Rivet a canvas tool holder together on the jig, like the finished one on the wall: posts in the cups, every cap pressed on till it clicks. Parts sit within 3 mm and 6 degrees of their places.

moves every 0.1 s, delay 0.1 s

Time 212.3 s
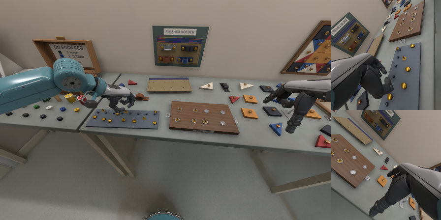C545 R587559307500600500509500600072t515488623i516605624m506544575e635530233 L456583335500600500430500428004t518467606i518439608m506457574e381541277 E505546

L445500509500492500500
L448500508500492500500
L459500506500493501500
L472500504500495501500
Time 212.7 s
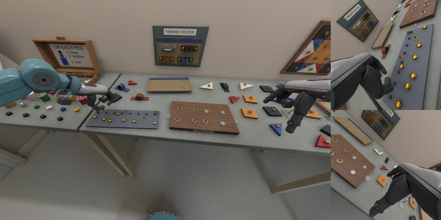C545 R587559307500600500509500600072t515488623i516605624m506544575e635530233 L433583338501600500439500420004t518467606i518439608m506457574e374540265 E505546

L486501503
hold
L500500500
hold
hold
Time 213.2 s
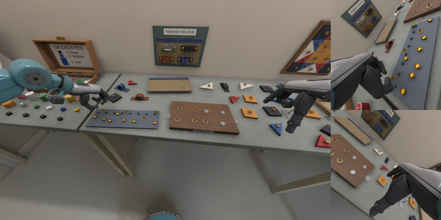C545 R587559307500600500509500600072t515488623i516605624m506544575e635530233 L428583339500600500442500419004t518467606i518439608m506457574e372540261 E505546

hold
L500500500
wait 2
L502506501
L504511502
L503513502
L501512501
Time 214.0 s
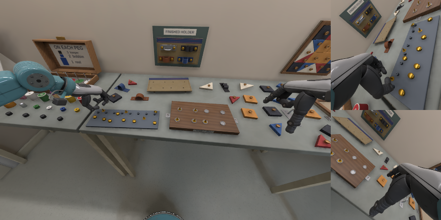C545 R587559307500600500509500600072t515488623i516605624m506544575e635530233 L429586339500600500442500419004t518467606i518439608m506457574e372540262 E505546

L500508500
hold
hold
Lt500497500i500502500
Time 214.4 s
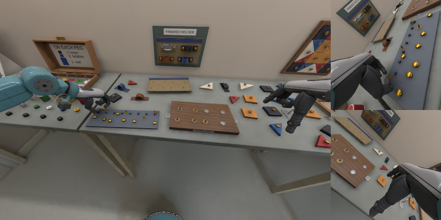C545 R587559307500600500509500600072t515488623i516605624m506544575e635530233 L429589340500600500442500419004t518467606i518439608m506457574e372541262 E505546

Lt500495500i501505500
hold
Li501505500
Li500505500
Li500505500
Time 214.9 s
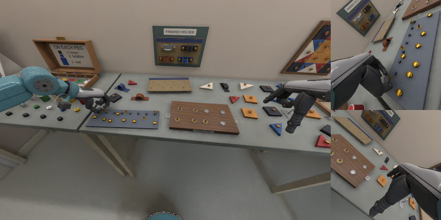C545 R587559307500600500509500600072t515488623i516605624m506544575e635530233 L429589340500600500442500419000t518463606i519444608m506457574e372541262 E505546

Lt500499500i500504500
Lt500501500i500501500
Lt500499499i500502499m500500499
Lt500498498i500502498m500500497
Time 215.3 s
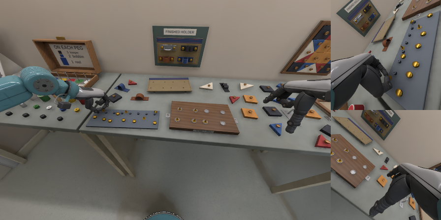C545 R587559307500600500509500600072t515488623i516605624m506544575e635530233 L429589340500600500442500419000t518462607i519447608m506457574e372541262 E505546

Lt500497498i500503498
Lm500500497
Lm500500497
Lm500500497
